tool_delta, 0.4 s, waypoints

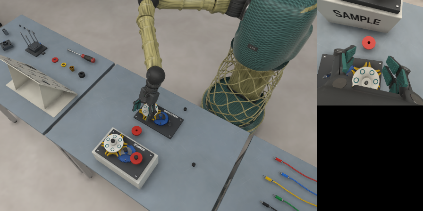R -84 1063 637, -30 89 -34, -76 0 66, 82. Camera 1173, 0 84 54, 100 0 0

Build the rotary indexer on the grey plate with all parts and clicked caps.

R552486554502501498500
